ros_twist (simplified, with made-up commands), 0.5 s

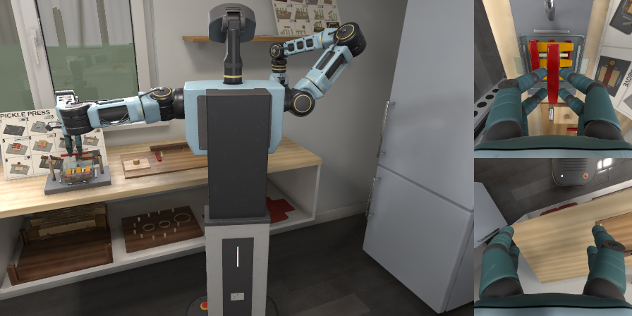R 348 -218 317, 0 0 -100, 0 100 0, 112, tips 19 -66 131, 19 66 131, -19 66 131, -19 -66 131. L 289 641 139, -1 0 -100, 96 28 -1, 16, tips 19 16 131, 19 -16 131, -19 -16 131, -19 16 131. Base. Camera -1078 95 656, 92 -9 -38, -9 -100 1

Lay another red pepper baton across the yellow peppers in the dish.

right_twist: {linear: {x: 0.001, y: 0.000, z: 0.000}, angular: {x: 0.00, y: 0.00, z: 0.00}}
right_gripper: {position: 0.112}
right_thumb: {thumb_x: 0.000, thumb_y: 0.000, thumb_z: 0.000}
right_index: {index_x: 0.000, index_y: 0.000, index_z: 0.000}
right_middle: {middle_x: 0.000, middle_y: 0.000, middle_z: 0.000}
right_ring: {ring_x: 0.000, ring_y: 0.000, ring_z: 0.000}
left_twist: {linear: {x: -0.001, y: -0.001, z: -0.109}, angular: {x: 0.00, y: 0.00, z: 0.00}}
left_gripper: {position: 0.001}
left_thumb: {thumb_x: 0.000, thumb_y: 0.000, thumb_z: 0.000}
left_index: {index_x: 0.000, index_y: 0.000, index_z: 0.000}
left_middle: {middle_x: 0.000, middle_y: 0.000, middle_z: 0.000}
left_ring: {ring_x: 0.000, ring_y: 0.000, ring_z: 0.000}
cmd_vel: {linear: {x: 0.000, y: 0.000}, angular: {z: 0.000}}
